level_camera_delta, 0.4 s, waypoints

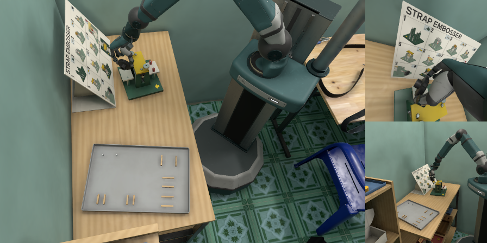R -173 895 775, 17 97 -19, -91 23 35, 35, tips 15 12 125, 15 78 125, 6 45 63. Base. Camera 1083, 7 87 49, 100 -8 0

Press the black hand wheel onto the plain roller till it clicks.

R475500595506461460485t502522497i502479496m500500500 B500500500
